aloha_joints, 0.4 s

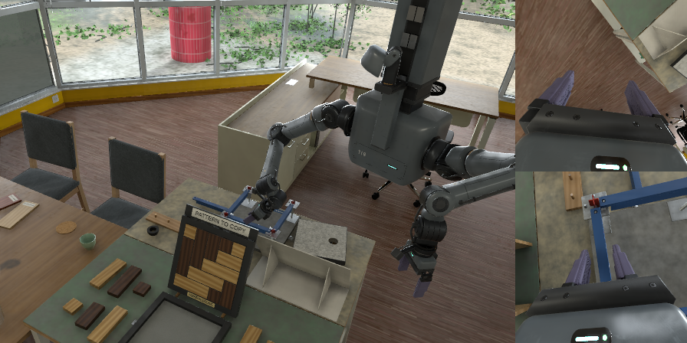R joints 0 56 -38 107 -65 -82 1, 311 -453 150, 20 -60 -78, -95 -32 0, 42. L joints -37 129 32 117 -65 22 -72, 429 346 472, 0 0 -100, -60 -80 0, 94. Torso joints 692. Base. Camera 1409 589 1413, -62 -56 -55, -70 71 5
[-0.641, 2.255, 0.564, 2.044, -1.141, 0.382, -1.259, 1.00, 0.004, 0.982, -0.655, 1.869, -1.142, -1.426, 0.019, 0.44, 0.692, 0.000, 0.000, 0.000]

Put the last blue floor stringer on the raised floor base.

[-0.641, 2.256, 0.564, 2.043, -1.141, 0.381, -1.259, 1.00, 0.057, 1.290, -0.843, 1.887, -0.803, -1.175, -0.119, 0.44, 0.692, 0.000, 0.000, 0.000]
